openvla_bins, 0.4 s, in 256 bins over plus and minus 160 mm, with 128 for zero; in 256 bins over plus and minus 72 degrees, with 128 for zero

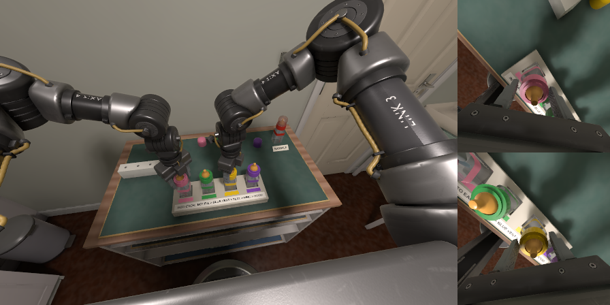R 6 78 597, 0 67 75, 37 -69 62, 61. L -181 101 577, 0 67 75, 62 -59 52, 61. Base. Camera 642, 0 -67 -75

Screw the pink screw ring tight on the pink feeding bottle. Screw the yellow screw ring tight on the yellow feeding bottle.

128 128 128 128 75 69 141 128 128 128 128 75 69 141 128 128 128
